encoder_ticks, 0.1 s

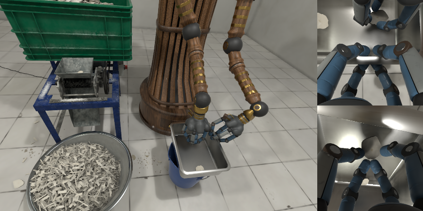R joints -88 31 105 70 -29 -54 -61, 550 -16 316, 21 4 -98, 56 82 15, 18, tips 0 -29 179, 38 3 179, 3 9 178, -8 -3 178. L joints -6 7 11 65 36 -78 30, 551 100 349, -1 -59 -80, -71 -56 42, 16, tips 0 21 178, 16 2 178, -2 -15 178, -15 -3 177. Torso joints 209. Camera 1046 -386 1088, -71 18 -68, 15 98 10
1052,2399,3239,2843,1714,1439,1350,18,0,-29,179,38,3,179,3,9,178,-8,-3,178,1984,2128,2169,2784,2456,1157,2387,16,0,21,178,16,2,178,-2,-15,178,-15,-3,177,209

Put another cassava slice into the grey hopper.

1013,2416,3262,2916,1714,1389,1335,4,0,-27,178,33,0,177,0,6,176,-5,0,176,1985,2129,2169,2781,2459,1156,2384,1,0,19,177,11,0,176,0,-12,176,-12,0,176,210
